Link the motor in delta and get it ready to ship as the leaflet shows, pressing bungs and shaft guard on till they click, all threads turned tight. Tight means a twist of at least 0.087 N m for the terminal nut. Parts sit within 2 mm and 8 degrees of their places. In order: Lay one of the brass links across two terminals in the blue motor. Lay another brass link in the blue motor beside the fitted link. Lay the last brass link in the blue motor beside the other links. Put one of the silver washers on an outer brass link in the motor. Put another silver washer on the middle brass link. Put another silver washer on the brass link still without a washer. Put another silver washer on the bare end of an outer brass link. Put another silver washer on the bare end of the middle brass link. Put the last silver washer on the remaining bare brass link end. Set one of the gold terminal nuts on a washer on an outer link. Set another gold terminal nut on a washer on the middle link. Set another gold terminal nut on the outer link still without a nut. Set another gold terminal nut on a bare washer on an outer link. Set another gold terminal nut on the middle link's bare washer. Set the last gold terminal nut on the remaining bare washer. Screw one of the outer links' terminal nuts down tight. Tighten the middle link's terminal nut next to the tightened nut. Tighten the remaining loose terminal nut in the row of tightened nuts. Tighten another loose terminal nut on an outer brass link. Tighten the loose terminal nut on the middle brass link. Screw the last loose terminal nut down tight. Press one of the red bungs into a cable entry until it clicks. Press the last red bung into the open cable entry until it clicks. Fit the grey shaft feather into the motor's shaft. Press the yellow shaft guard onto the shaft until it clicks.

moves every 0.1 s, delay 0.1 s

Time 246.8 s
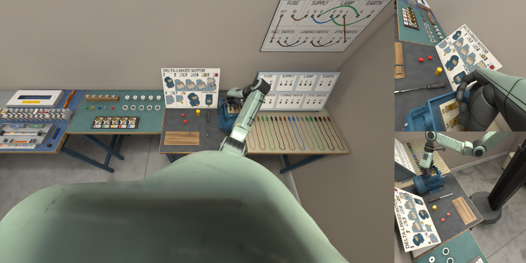C562 R556681396502600497439503579000t514547629i531565631m508553586r486549577e538639303

Rt508502498m500500501
Rt509502498i497497498
Ri498497498
Rt508504497
Rt504499499i499502500r500500501
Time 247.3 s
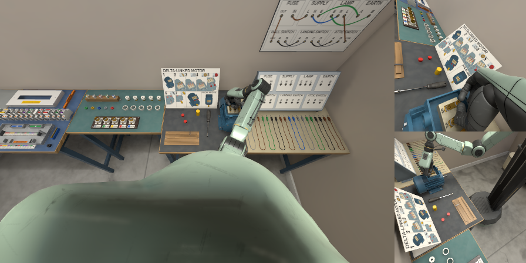C562 R557681396502600497439503579000t520544629i525567631m508553587r486549577e538639303

Rt502496499i499504500
Rt500495500i499505500
Rt496496500i502503500
Rt492500500i507500500
Rt489504500i510496500
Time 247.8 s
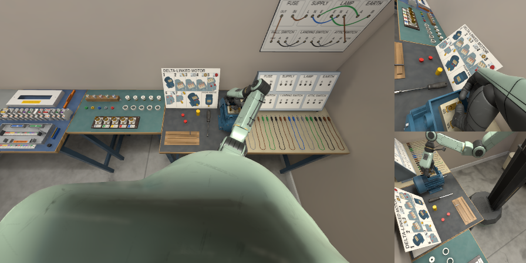C562 R556681396502600497439503579004t521539629i525572631m508553587r486549578e538639303

Rt491506500i509495500
Rt496506499i504495499
Rt501506499i498494499
Rt504506499i495493498
Rt506504500
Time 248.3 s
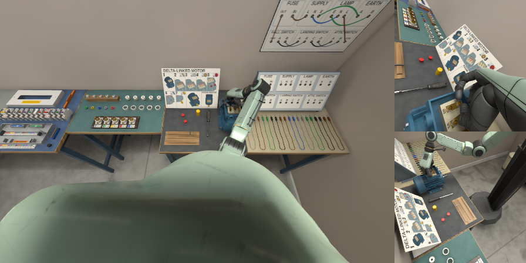C562 R556681396502600497439503579000t512547628i534564630m508553587r486549578e538639303

hold
Rt505502499i497497498
Rt506502499
Rt507501498i496498498
Rt508502498i496498498
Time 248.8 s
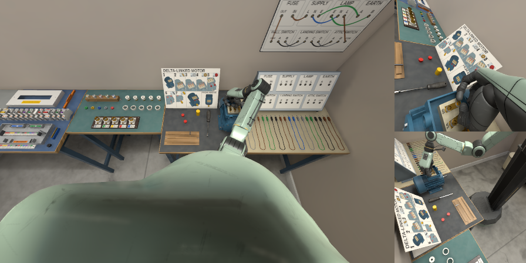C562 R557681396502600497439503579000t514547629i531565631m508553587r486549578e538639303

Rt509502498i496498498
Rt509503498i497497498
hold
Rt504499499i499501500
Rt501497499i499503500
